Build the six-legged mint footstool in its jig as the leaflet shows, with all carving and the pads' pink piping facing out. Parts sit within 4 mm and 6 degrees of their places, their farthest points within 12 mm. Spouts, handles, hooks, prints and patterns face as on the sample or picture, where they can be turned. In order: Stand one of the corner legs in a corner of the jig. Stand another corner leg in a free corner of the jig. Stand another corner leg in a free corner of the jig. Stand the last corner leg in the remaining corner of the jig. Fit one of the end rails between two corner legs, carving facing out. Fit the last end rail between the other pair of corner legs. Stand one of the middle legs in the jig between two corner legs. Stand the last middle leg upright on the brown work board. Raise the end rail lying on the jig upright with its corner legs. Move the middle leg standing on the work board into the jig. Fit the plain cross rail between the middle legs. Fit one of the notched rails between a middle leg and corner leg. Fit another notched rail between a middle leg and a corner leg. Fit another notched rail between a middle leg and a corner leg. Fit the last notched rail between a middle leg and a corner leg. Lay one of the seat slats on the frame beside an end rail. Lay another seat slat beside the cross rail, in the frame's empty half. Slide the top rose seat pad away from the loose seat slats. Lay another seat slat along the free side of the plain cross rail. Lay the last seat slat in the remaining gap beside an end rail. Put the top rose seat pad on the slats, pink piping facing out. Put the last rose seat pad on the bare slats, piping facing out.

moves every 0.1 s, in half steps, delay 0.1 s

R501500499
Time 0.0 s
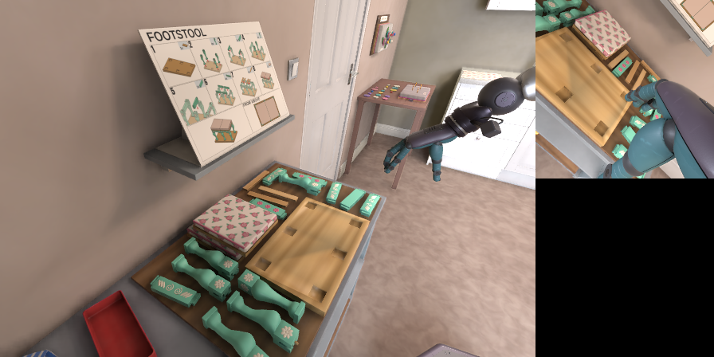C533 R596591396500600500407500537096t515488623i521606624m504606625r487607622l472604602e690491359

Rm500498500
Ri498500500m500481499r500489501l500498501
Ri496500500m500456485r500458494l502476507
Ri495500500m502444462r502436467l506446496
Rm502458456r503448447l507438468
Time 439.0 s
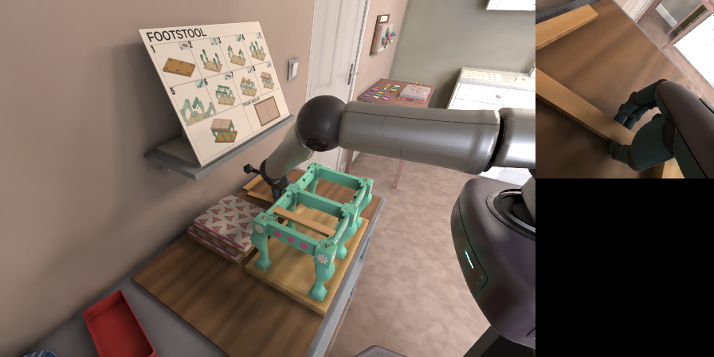C533 R514658451500600500544500590022t515526625i524563626m506563625r490540565l479539559e526545364

Rt502519495i499491497m499492497r500500497
Rr500500497l500500498
Rr500500497l500500498
Rr500500497l500500498
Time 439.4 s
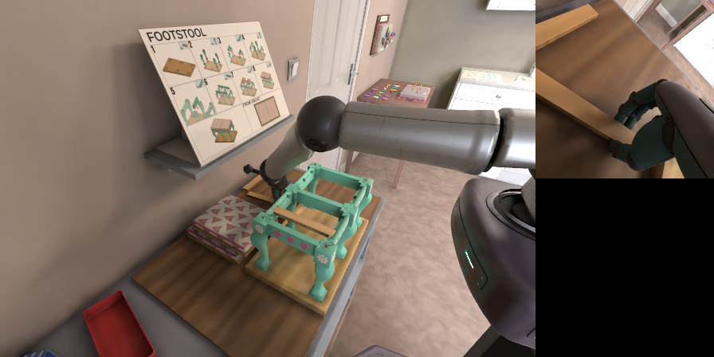C533 R514658451500600500544500590021t515528624i524563625m506563625r490540561l479539556e526545364

hold
Rr500501497l500501498
R503486500t502516496i499492498m500494498l500501498
R503460500t501514496i499493498
R501438499504492498500t501513497m500495498r499501499l500501499
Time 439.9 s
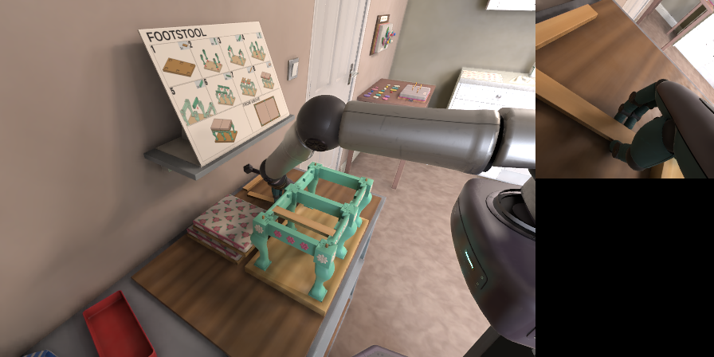C533 R514657451500600500544500590021t515528624i524563625m506563625r491541557l479540552e526544364

R501430493510482495500t501512497l500501499
R502432489517470491500t501511497i499494498r499501499
R501434484519464488500m500496498r500501499l500501499
R502432483521462486500t501511498r500502499
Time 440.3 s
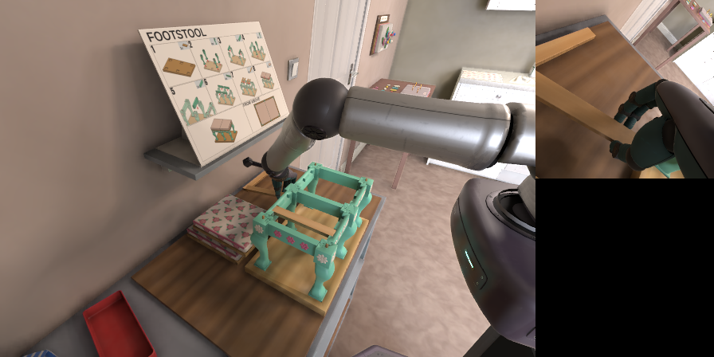C533 R514647450502600505536495593021t515527624i524563625m506563625r490541557l478541551e524536359

R503432481521460486500
R505428477521460486500t501510498i499495499
R505424474521460486500
R507418469522460485500
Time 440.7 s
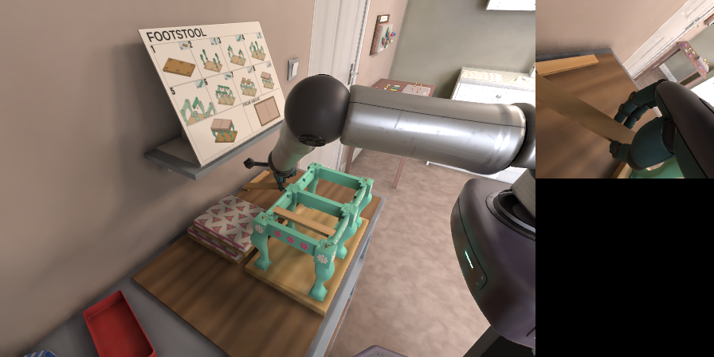C533 R515636448508598518512481597021t515527625i524563625m507564625r490543556l478542551e519532345

R510408463522462485500
R513400453519464485500m499496499
R517390445516468488500
R524388435511478488500
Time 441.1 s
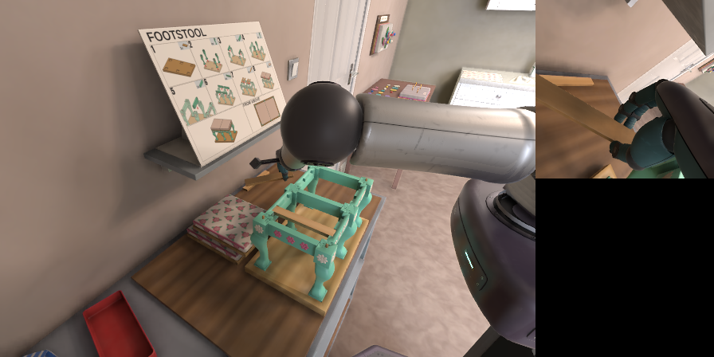C533 R516618441510594534485468594022t515527625i524563626m506564625r490543556l478542551e517530327

R532392429504490493500
R539404425496506496500
R549420426487520502500
R553438430479532505500
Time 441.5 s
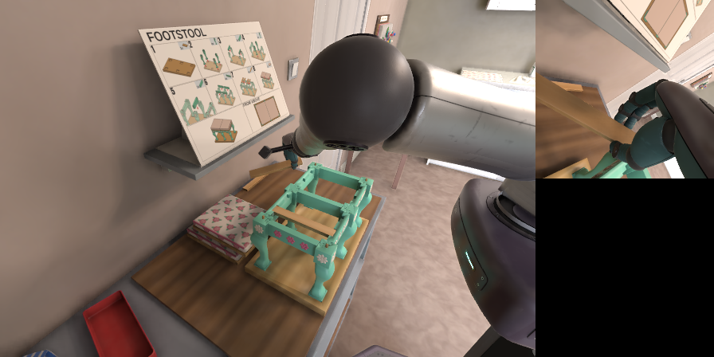C533 R522600429512592536479467592022t514527625i524563626m506564625r490543556l478542551e520517312

R555458437476538508500
R554474444473540508500
R554486452473540508500e559398543
R555494458474538511500
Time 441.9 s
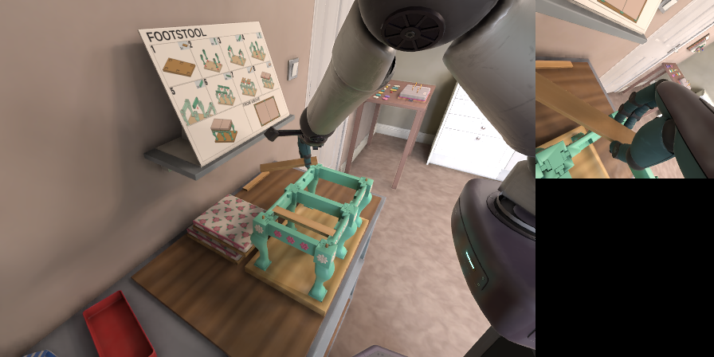C533 R531593418514597521501479598022t514527625i524563626m506564625r490543556l478542551e530495311

R555500464474538511500
R556506465474538511500
R558510466472538513500
R561516466474538514500
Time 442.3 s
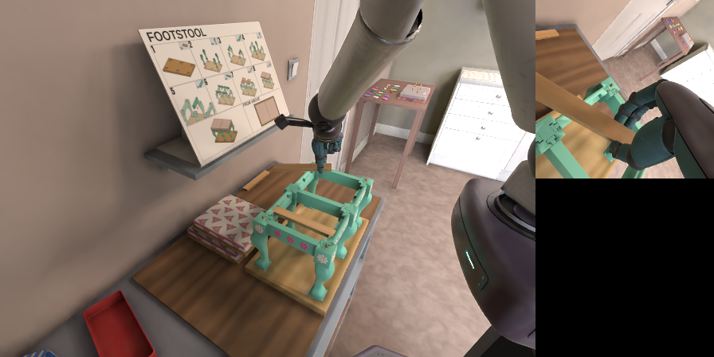C533 R540594411511599503524495597021t514527625i524564626m506564625r490543556l478542551e538481320

R564520469474538514500
R567528469474536517500
R567534472472534518500
R561540477475528518500
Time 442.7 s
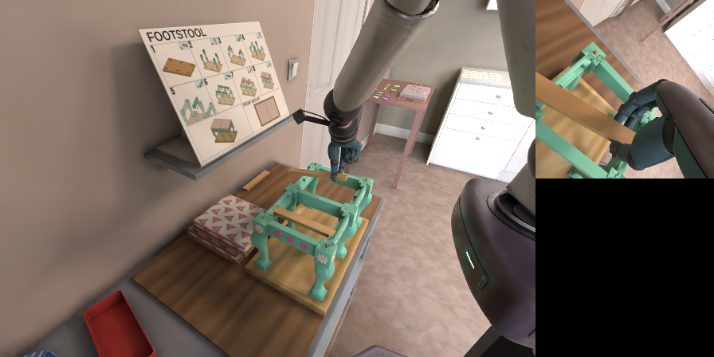C533 R550598405501599486544512589021t515527625i524564626m506564625r490543556l478542551e546474330

R547542484480522516500
R532536489486516512500
R517522494
hold
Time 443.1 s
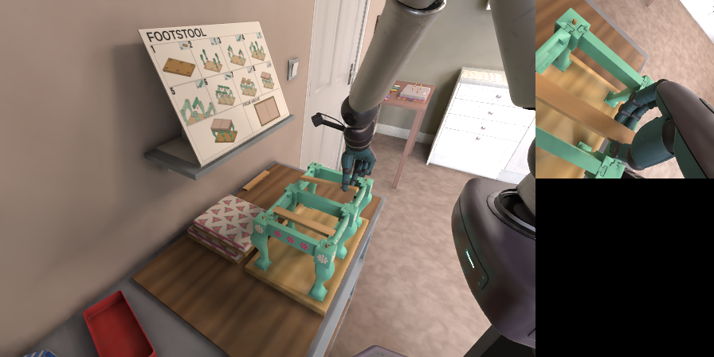C533 R557604402490596475554526580021t515527625i524564626m506564625r490543556l478542551e551472343

R504502498499500501500
hold
hold
hold
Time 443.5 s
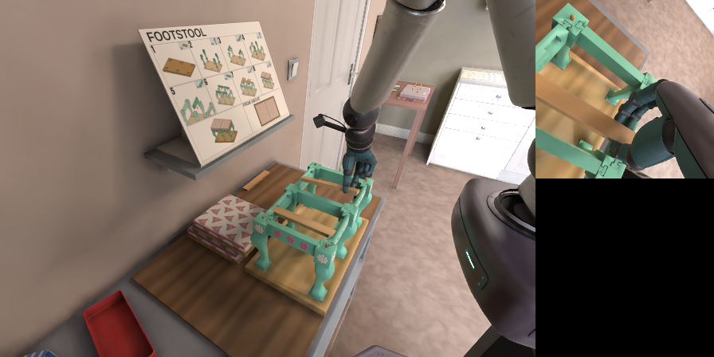C533 R557605401489596475554527580021t515527625i524564626m506564625r490543556l478542551e552472345

R503504500503500506500
R503510500506500508500
R503514500506502508500
R501514501
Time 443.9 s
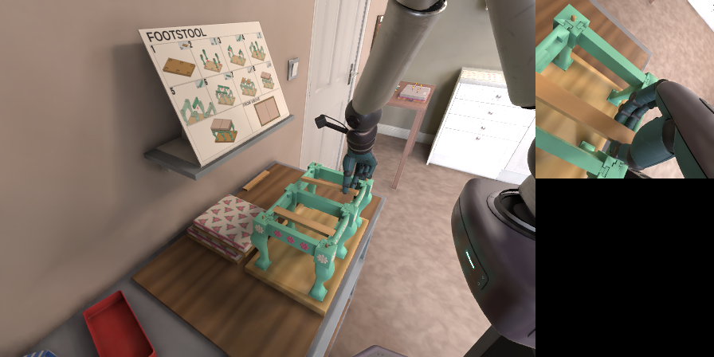C533 R557606401487596476553528580021t515527625i524564626m506564625r490543556l478542551e552472346

R499510504
R495506506501500501500
R496504504503500503500
R500506500504500504500
